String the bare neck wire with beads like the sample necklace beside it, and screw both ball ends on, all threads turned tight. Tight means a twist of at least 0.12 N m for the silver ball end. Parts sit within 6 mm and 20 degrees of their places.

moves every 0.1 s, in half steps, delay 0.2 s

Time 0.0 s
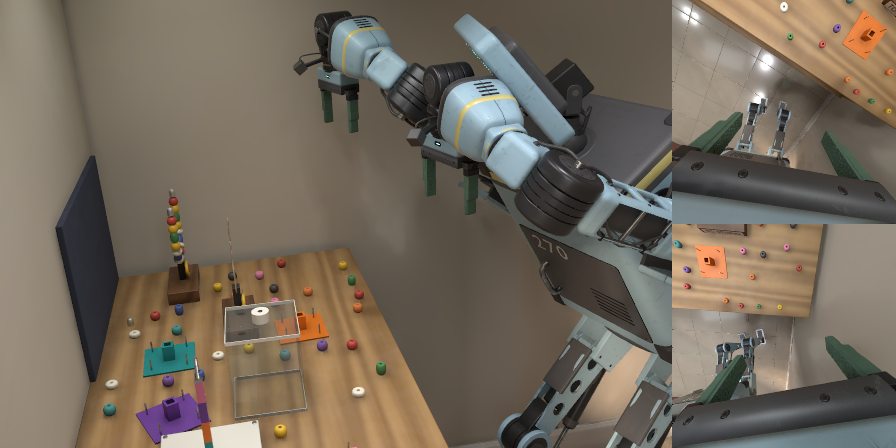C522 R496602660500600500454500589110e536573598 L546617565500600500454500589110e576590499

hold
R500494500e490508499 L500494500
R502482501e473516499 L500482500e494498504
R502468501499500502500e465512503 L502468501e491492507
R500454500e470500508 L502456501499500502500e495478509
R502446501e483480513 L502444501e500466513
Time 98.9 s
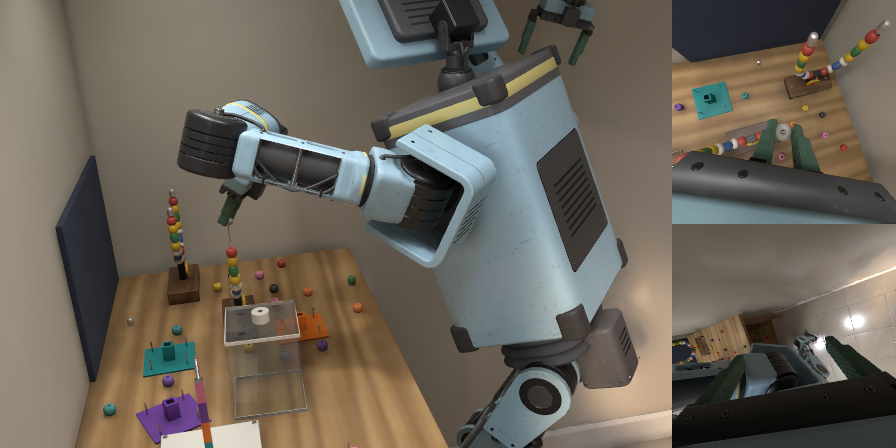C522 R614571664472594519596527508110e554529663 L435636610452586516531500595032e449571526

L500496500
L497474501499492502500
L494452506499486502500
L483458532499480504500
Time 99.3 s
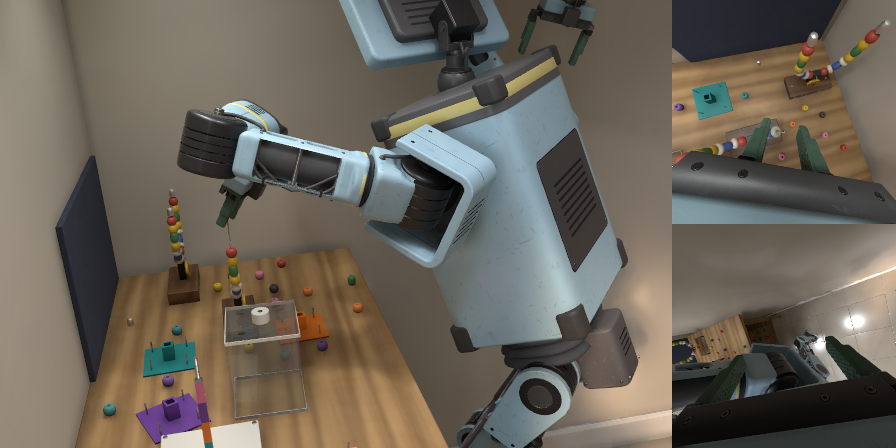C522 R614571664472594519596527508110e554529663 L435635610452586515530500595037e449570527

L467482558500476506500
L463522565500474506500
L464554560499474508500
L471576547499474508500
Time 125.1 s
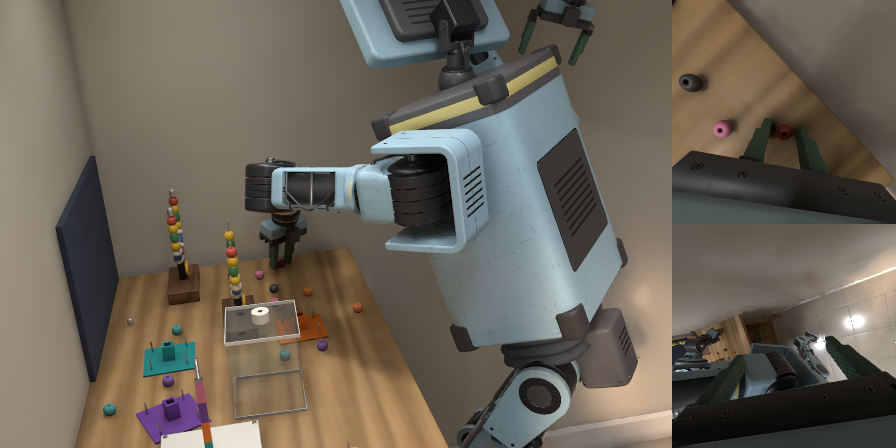C522 R614571664472594519596527508110e554528663 L456688664483597519574500567022e463609580

L501496498
L495476490500498500500
L491454478500496500500
L485434463500496500500
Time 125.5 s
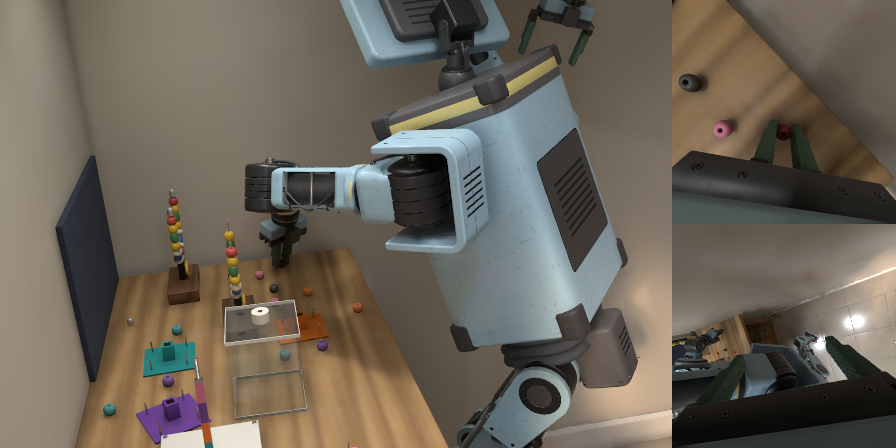C522 R614571664472594519596527508110e554528663 L456687664483597519574500567020e462608579

L482424449500496500500
L479420446500494500500
L480418447499494497500e472440446
L480418447499494497500
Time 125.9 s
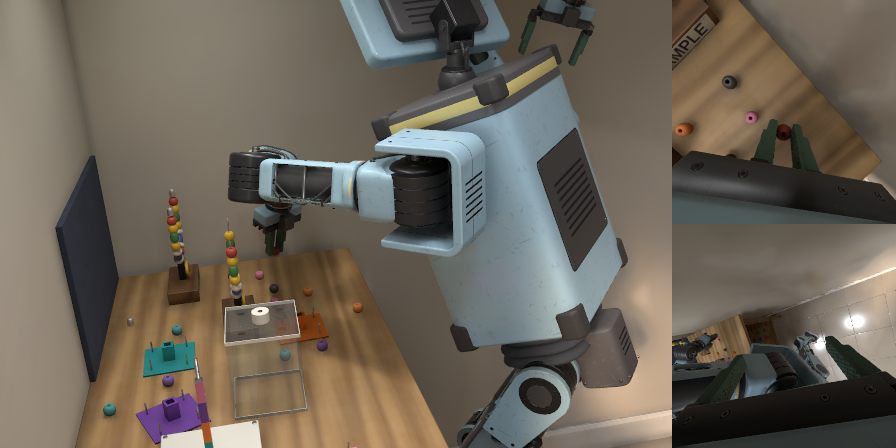C522 R614571664472594519596527508110e554528663 L452672655481596519572500570020e454597568

L480418447498494499500
L480418447500494500500
L479420446500494500500
L477422443498494499500
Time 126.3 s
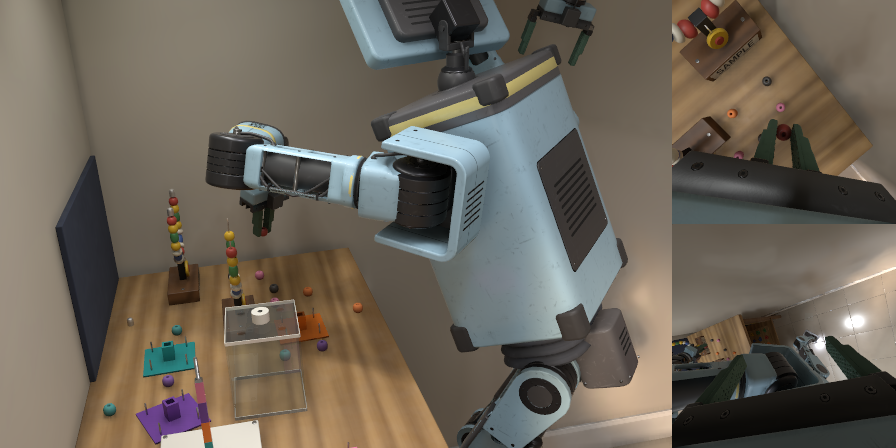C522 R614571664472594519596527508110e554529663 L448654643481597518569500573020e450585556

L478424442498494499500
L477428437500496500500
L475434432500496500500
L471448424500494500500
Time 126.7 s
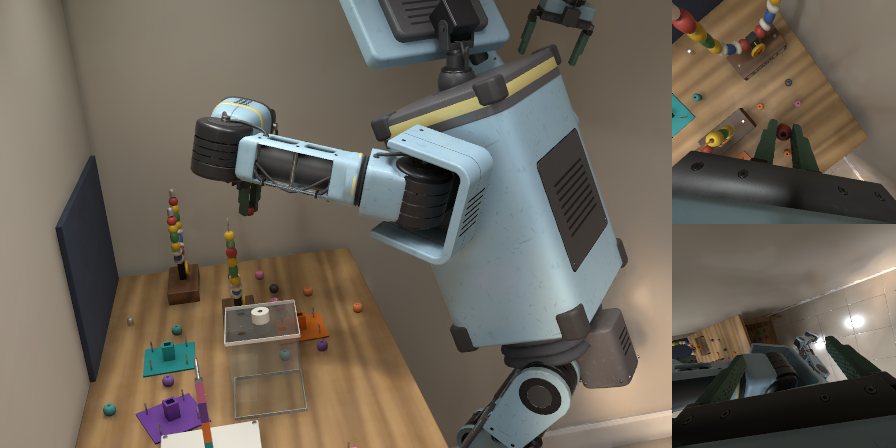C522 R614571664472594519596527508110e554529663 L443637630480597517565500576020e448577542

L472468422498494499500e501484424
L477496437498496499500
L485514459500496500500
L492516480
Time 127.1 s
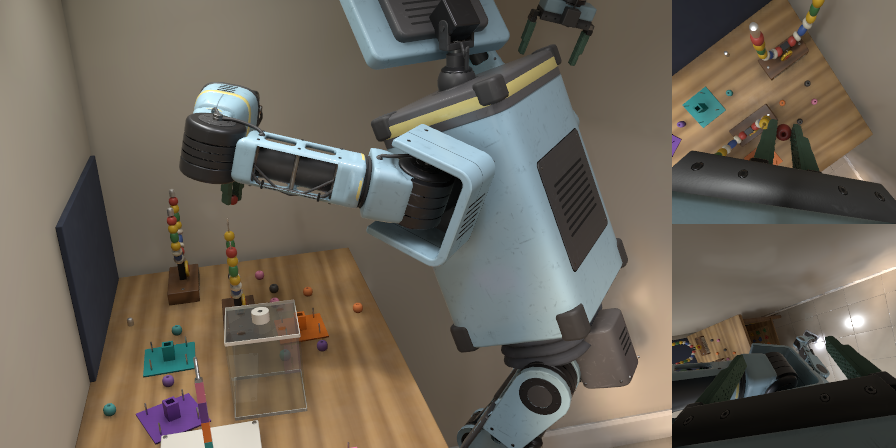C522 R614571664472594519596527508110e554529663 L437627614480597516562500578020e448574526

hold
hold
hold
L500508500
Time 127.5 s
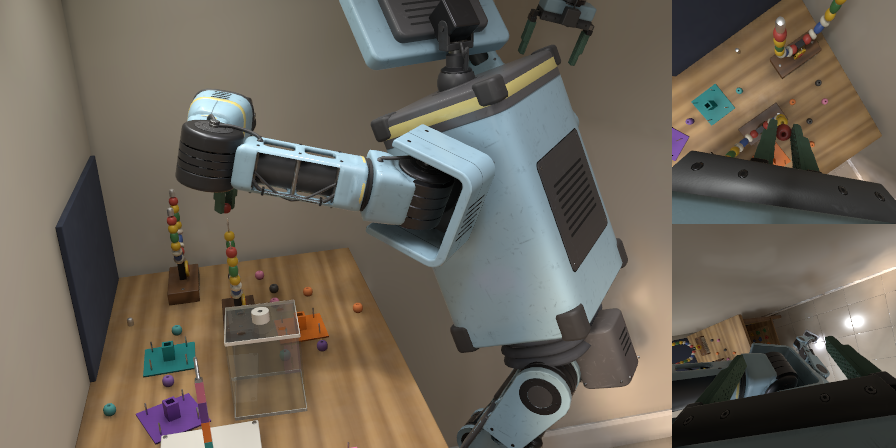C522 R614571664472594519596527508110e554529663 L435630610479597516561500579020e448575524

L500516500
L500522500
L500524500
L500528500
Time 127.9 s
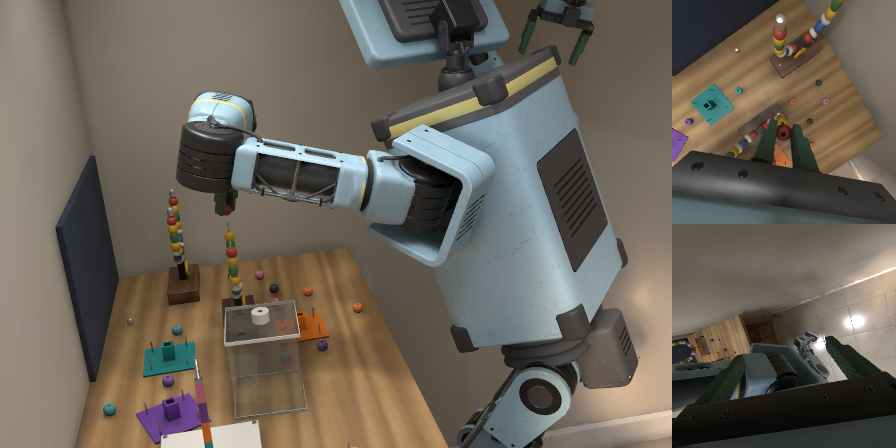C522 R614571664472594519596527508110e554529663 L435632610479597516561500579020e448576524

L500530500
L500518500
L500506500
hold
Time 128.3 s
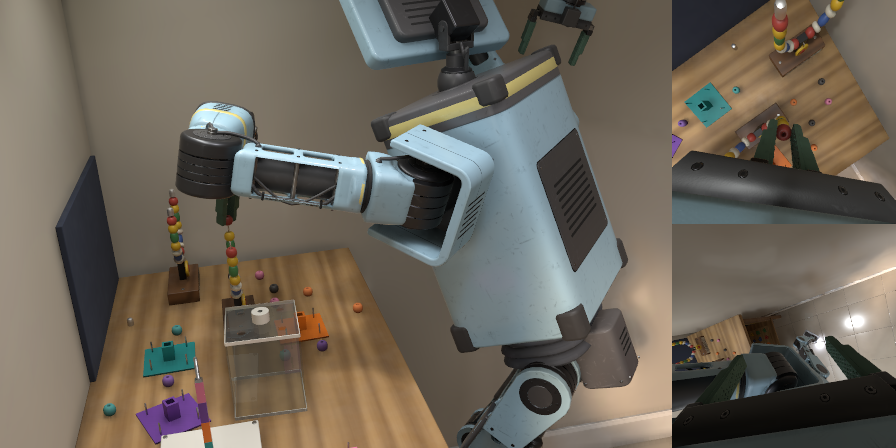C522 R614571664472594519596527508110e554529663 L436638610480597516561500579020e447579524

L500500500
L500500500498500499517
hold
hold
hold
